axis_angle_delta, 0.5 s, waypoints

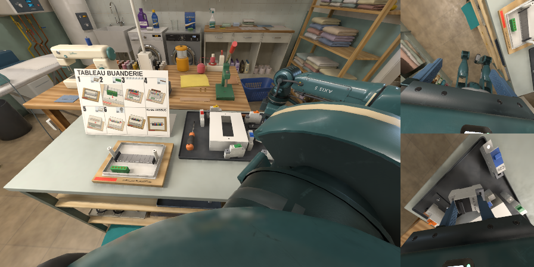R 211 -570 101, 2 1 -100, -26 97 0, 44. L 341 161 327, 0 0 -100, 0 -100 0, 110. Base. Head -45 44. Camera 87 -58 497, 51 -51 -70, -71 -71 0

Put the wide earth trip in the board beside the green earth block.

right position: 4.0 5.0 6.0; rotation: 0.00 -0.01 1.00 22.0; gripper: 3.4
left position: 0.0 0.0 0.0
